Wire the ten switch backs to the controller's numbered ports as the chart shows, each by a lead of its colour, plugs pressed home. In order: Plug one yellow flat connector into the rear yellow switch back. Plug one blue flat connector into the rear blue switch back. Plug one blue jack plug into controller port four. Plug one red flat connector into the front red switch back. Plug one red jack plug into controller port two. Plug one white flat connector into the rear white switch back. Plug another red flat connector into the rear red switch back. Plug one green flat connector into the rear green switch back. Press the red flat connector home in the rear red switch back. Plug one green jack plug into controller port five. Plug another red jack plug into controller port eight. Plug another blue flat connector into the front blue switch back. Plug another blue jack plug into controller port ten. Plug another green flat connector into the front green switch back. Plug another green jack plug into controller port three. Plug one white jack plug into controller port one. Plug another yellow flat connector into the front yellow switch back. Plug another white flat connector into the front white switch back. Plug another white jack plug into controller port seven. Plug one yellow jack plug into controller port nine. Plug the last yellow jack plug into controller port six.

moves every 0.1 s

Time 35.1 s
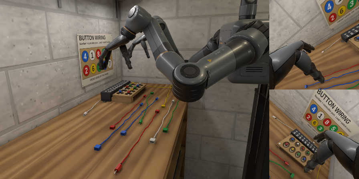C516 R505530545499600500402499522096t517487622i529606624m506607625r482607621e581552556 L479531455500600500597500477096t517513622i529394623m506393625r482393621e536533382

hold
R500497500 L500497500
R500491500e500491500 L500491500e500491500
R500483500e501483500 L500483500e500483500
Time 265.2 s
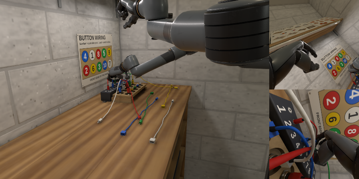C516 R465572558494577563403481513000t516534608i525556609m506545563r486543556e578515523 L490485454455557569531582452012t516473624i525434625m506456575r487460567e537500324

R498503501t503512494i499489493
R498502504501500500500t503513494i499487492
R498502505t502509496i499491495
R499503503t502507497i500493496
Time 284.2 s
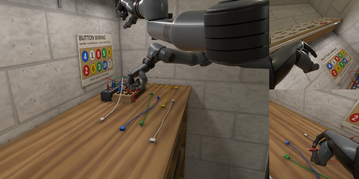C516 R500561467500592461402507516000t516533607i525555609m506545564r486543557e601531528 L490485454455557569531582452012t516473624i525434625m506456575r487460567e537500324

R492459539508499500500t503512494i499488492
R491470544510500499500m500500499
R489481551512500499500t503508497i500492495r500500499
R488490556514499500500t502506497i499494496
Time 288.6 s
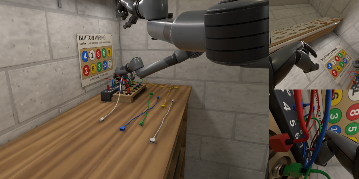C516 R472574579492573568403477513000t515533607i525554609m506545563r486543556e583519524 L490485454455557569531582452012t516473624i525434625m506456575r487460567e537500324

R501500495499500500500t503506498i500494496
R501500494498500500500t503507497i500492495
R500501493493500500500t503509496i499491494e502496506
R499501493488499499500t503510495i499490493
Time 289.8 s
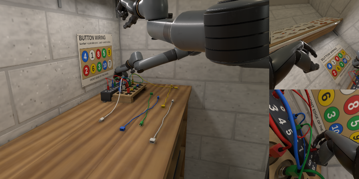C516 R473574576492587548403481518000t512534608i525555610m506545563r486543556e585516528 L490485454455557569531582452012t516473624i525434625m506456575r487460567e537500324

R500503498509500500500
R501505498509500500500
R501506499507500500500
R501508500
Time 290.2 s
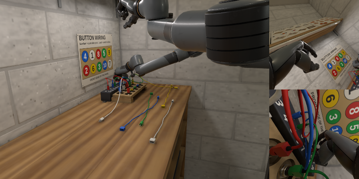C516 R472575575492581558403479515000t513534608i525555610m506545563r486543556e585518527 L490485453455557569531582452012t516473624i525434625m506456575r487460567e537500324

R500508500
R501507500500501499500
hold
hold
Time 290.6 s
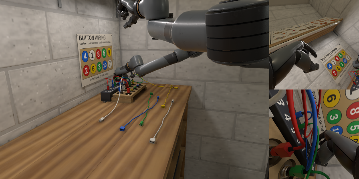C516 R472575575492580559403479516000t512534608i525555610m506545563r486543556e584518526 L490485453455557569531582452012t516473624i525434625m506456575r487460567e537500324

hold
R502508500500500501500
R502510500
R502511500500500501500
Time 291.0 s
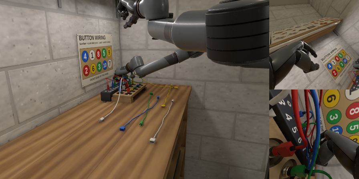C516 R473575575491580559404478515000t512534608i525555610m506545563r486543556e584519526 L490484453455557569531582452012t516473624i525434625m506456575r487460567e537500324

R502512501500500501500
R502513501499500501500
R501513501500500501500
R501511500500500501500
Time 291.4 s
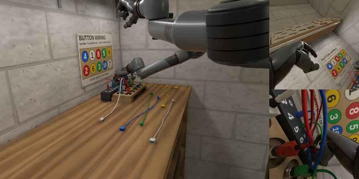C516 R473577575489579560404475515000t512534608i525555610m506545563r486543556e585520525 L490484453455557569531582452012t516473624i525434625m506456575r487460567e537500324

R502512500
hold
R502511501
R502508501499500498500
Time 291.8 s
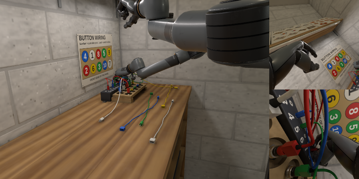C516 R473577575488579560404475515000t512534607i525555610m506545563r486543556e585520525 L490484453455557569531582452012t516473624i525434625m506456575r487460567e537500324

R502505501
R502501501499500497500
R501499501499500497500
R501498501
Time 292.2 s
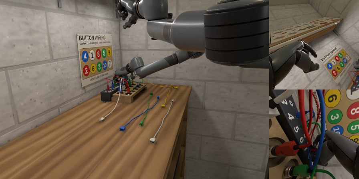C516 R473576575491580559404478515000t512534608i525555610m506545563r486543556e585520526 L489485453455557569531582452012t516473624i525434625m506456575r487460567e537500324

hold
hold
Rt506512495i499487493m500500501r500499501
Rt503499504i500503503m500499505r500499505
Rt503483509i502521508m500501508r500499507
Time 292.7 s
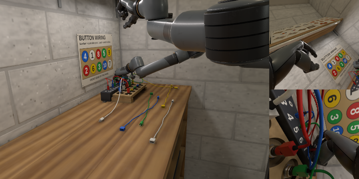C516 R473576575491580559404478515001t514533610i525556612m506544566r487542559e585519526 L490485453455557569531582452012t516473624i525434625m506456575r487460567e537499324

Rt499474509i502528508m500501508r500498509
Rt503475507i503529506m500500507
Rt503483503i501515502m500500507
Rt505487502i500505501m500500506
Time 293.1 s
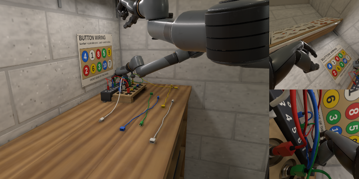C516 R473575575491580559404478515036t513513618i527586620m506544574r487540566e585519526 L490484453455557569531582452012t516473624i525434625m506456575r487460567e537500324

Rt506487501
Rt507488501m500500503
Rt507488501
R502506501t508489501
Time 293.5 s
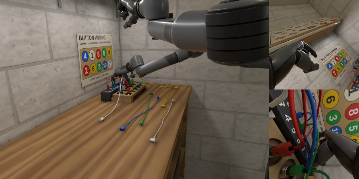C516 R473574575491580559404478515040t514508619i527586620m506543577r487540566e585519526 L490484453455557569531582452012t516473624i525434625m506456575r487460567e537500324

R502505500t508488500m500501500
R502502499t508489500
R502498496t508490500
R502494494m500500499
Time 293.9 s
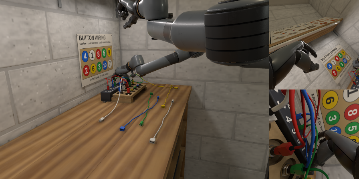C516 R473573574491580559404479515051t522498619i527586620m506544577r487540566e587519528 L490485454455557569531582452012t516473624i525434625m506456575r487460567e537500324

R501486492t499503500
R501482491t495508500
R501481492m500500499
R501481494e503491509
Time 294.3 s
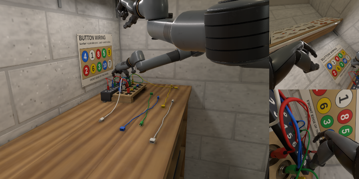C516 R474566570491580559404478515044t518505619i527586621m506544576r487540566e589518531 L490485453455557569531582452012t516473624i525434625m506456575r487460567e537500324

R500482495t499502500
R500482497
R501482496
R501479496
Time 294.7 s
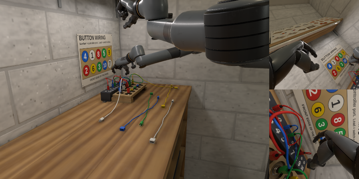C516 R474558569491580559404478515042t517506619i527586621m506544575r487540566e591514534 L490485454455557569531582452012t516473624i525434625m506456575r487460567e537500324

R500478496
R500479498
R500482499
R500486499
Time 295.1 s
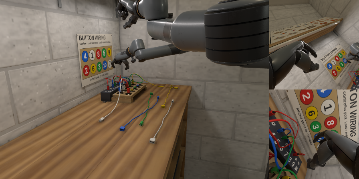C516 R474550568491580559404478515042t517506619i527586621m506544575r487540566e591511536 L490485454455557569531582452012t516473624i525434625m506456575r487460567e537500324

R500489499
R500493500
hold
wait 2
Rt499499500i500501501
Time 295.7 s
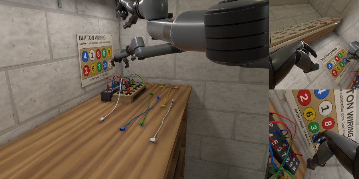C516 R474547568491580559404478515042t517506619i527586621m506544575r487540566e591510537 L490485454455557569531582452012t516473624i525434625m506456575r487460567e537500324

Rt499495502i500506503
Rt500489503i501510504
Rt500484503i501512503
Rt501486501i501510501
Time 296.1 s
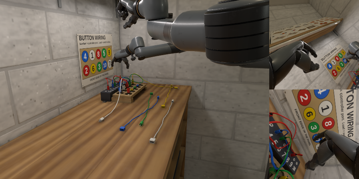C516 R474547568491580559404478515063t517492623i528600625m506544575r487540566e591510537 L490485454455557569531582452012t516473624i525434625m506456575r487460567e537500324

Rt500492499i500507499
Ri500504499
hold
hold
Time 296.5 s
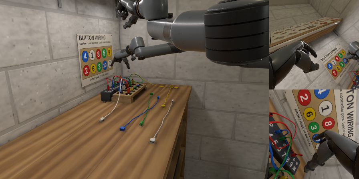C516 R474547568491580559404478515070t517487622i529604624m506544575r487540566e591510537 L490485454455557569531582452012t516473624i525434625m506456575r487460567e537500324

R501496496499500500500t500509502i500497501
R502492490498501500500t500515502i499491501
R503489480495502499500t500517501i499488501
R503487469491502499500t500512500i499489500
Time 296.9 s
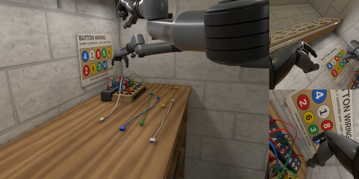C516 R475544561493584554404479518049t517503624i528594625m506544575r487540566e592510537 L490485454455557569531582452012t516473624i525434625m506456575r487460567e537500324

R504488457486503499500t500511500i499490500e498497500
R506492449482505499500t500513500i499489500e496499498
R507495445480505499500t500516500i499489500
R507499442479505500500i499489500
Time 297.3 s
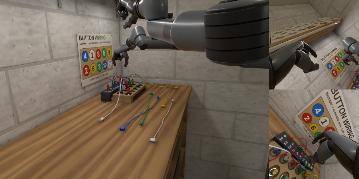C516 R477541538496595531405486529026t517519624i527580625m506544575r487540566e591510536 L490485453455557569531582452012t516473624i525434625m506456575r487460567e537500324

R507501442479505501500t500508500i499488500
R507503442479506501500t500505500i499488500
R507507443479505501500t500502499i499494499m500500499
R507509443479505501500t500499500i500497500e499517488
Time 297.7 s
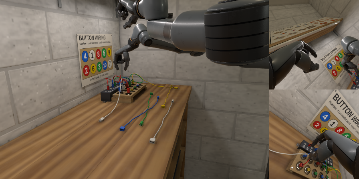C516 R480543512495600500408495539014t517525623i525568625m506544575r487540566e589517531 L490485453455557569531582452012t516473624i525434625m506456575r487460567e537500324

R507512443480505502500t500500499i500497499e501519487
R507513444480505503500t501509498i499488497m500500498r500500498e503523484
R508516445480505503500t500501500i500499500m500500501r500500501e505526482
R508518446482505503500t500502500i500499500m500500501r500500501e507526481
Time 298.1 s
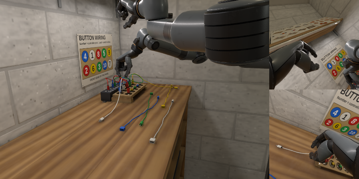C516 R483549486490595472412504547008t517528623i525563624m506544574r487540566e590527525 L490485454455557569531582452012t516473624i525434625m506456575r487460567e537500324

R507523447483504503500t500508499i499493498m500500498r500500498
R507527448484504504500t499499501i500503501m500500501r500500501
R507531450485504504500m500500501r500500501
R507533451486503504500t500494501
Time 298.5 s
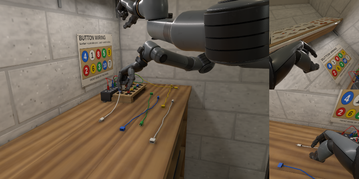C516 R486559466483587453414510550008t517529623i525564625m506544575r487540567e595539514 L490485454455557569531582452012t516473624i525434625m506456575r487460567e537500324

R507534452487503504500
R507533453488503503500
R506530456491502503500e509514477
R505526460494501502500e501505488
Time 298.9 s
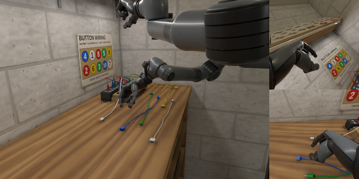C516 R489573445478576439415515551012t517526623i525566625m506544575r487540567e600547503 L490485453455557569531582452012t516473624i525434625m506456575r487460567e537499324

R504521468496501501500e495499496
R503516475e493497498
R502511483e495499497
R501507490e498501496
